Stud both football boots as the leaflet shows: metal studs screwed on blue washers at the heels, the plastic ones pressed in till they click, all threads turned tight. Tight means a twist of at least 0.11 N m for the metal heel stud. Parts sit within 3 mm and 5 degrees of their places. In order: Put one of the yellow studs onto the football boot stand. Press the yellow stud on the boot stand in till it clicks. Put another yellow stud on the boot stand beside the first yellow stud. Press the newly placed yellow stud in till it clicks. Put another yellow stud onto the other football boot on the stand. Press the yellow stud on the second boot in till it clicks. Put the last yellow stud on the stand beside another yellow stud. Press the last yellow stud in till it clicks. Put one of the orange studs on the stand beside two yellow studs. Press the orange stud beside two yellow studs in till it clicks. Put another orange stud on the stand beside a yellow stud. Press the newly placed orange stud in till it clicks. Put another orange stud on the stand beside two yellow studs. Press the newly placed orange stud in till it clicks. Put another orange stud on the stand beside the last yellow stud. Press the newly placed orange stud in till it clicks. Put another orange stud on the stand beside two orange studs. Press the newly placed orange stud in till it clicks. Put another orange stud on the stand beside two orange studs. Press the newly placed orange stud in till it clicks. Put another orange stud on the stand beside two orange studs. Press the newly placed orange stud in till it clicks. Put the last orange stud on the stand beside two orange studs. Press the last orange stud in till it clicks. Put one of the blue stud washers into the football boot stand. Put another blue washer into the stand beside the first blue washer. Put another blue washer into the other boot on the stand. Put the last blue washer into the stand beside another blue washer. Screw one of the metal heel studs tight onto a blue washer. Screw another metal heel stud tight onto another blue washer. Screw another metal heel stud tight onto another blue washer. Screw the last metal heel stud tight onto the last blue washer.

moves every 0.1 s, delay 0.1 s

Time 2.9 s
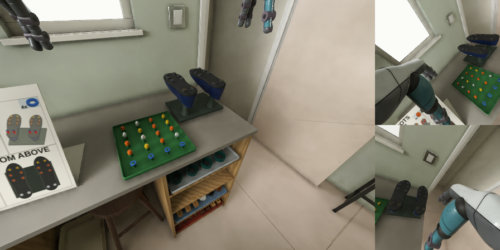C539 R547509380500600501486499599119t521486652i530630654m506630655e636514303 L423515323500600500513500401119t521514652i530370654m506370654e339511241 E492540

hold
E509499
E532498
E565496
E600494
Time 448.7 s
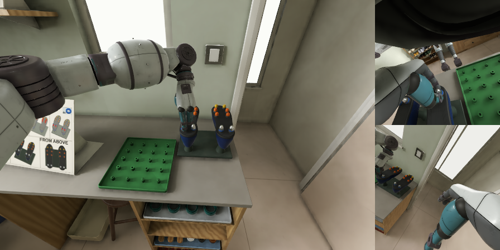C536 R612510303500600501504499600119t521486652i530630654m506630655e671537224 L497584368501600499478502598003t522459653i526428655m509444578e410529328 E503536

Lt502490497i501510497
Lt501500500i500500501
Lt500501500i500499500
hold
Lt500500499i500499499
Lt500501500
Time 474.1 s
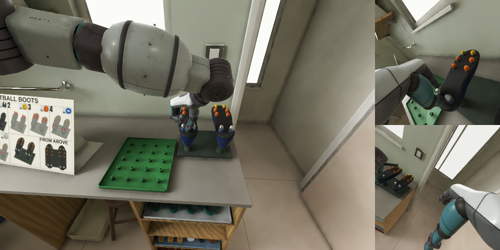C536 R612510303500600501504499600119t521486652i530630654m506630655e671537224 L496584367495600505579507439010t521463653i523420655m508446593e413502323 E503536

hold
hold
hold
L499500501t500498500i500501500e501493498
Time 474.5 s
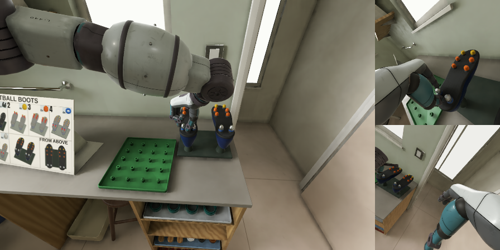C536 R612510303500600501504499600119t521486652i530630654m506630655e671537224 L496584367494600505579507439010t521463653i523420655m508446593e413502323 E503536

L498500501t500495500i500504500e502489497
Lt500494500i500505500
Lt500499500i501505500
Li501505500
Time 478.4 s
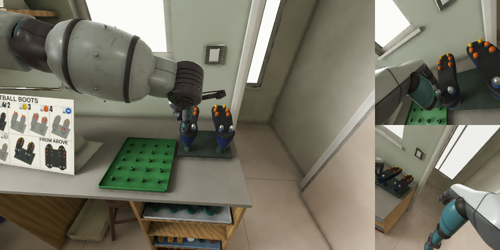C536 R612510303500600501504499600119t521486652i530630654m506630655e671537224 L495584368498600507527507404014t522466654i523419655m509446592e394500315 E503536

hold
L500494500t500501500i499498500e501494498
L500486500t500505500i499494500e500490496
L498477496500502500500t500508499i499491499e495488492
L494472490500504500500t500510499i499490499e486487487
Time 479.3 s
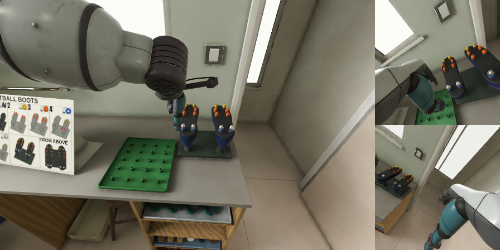C536 R612510303500600501504499600119t521486652i530630654m506630655e671537223 L488570357499600508512508401031t521477653i522407654m509445593e383494306 E503536

L457496469499523500500e431521447
L452498478499523500500e432529441
L447499486499523499500e436537435
L445499491499523499500
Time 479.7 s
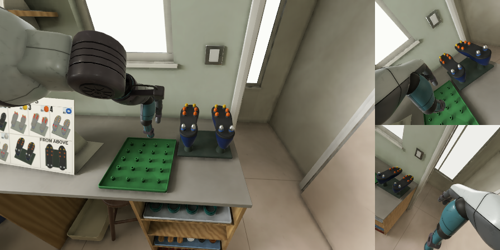C536 R612510303500600501504499600119t521486652i530630654m506630655e671537223 L471569345500600508480508402031t521478654i522407654m509445593e357502285 E503536

L445500494499522499500e452549437
L448500495499519500500e462551445
L455500495499514500500e474541455
L464501496499509500500e483524464
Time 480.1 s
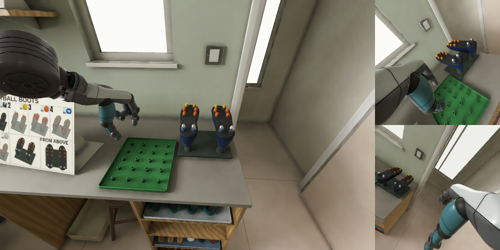C536 R612510303500600501504499600119t521486652i530630654m506630655e671537223 L449568343503600507453508412031t521477654i522407654m509445593e337521260 E503536

L474500498499505500500
L481500498
L487501499499501500500
L491500499
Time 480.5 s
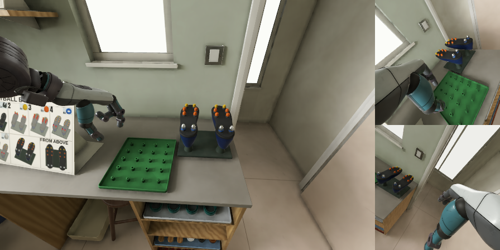C536 R612510303500600501504499600119t521486652i530630654m506630655e671537223 L439568341504600506447507416031t521477654i522407654m509445593e332529248 E503536

L495500500
L498500500
hold
hold
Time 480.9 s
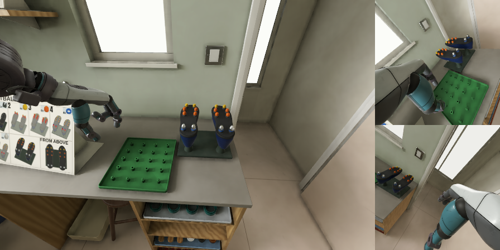C536 R612510303500600501504499600119t521486652i530630654m506630655e671537223 L437568341504600506446507416031t521477654i522407654m509445593e331530245 E503536

hold
hold
hold
hold
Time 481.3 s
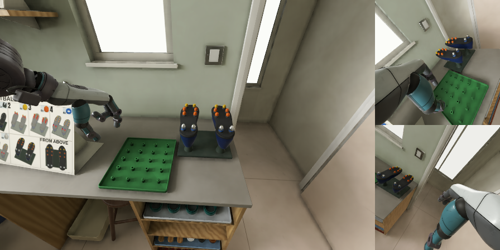C536 R612510303500600501504499600119t521486652i530630654m506630655e671537223 L437568341504600506446507416031t521477654i522407654m509445593e331530245 E503536

hold
hold
hold
hold
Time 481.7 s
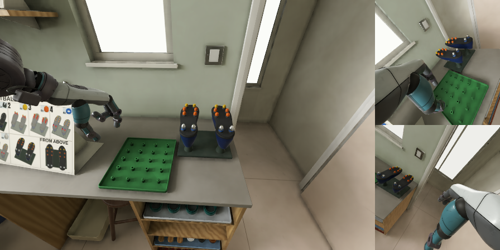C536 R612510303500600501504499600119t521486652i530630654m506630655e671537223 L437568341504600506446507416031t521477654i522407654m509445593e331530246 E503536

done
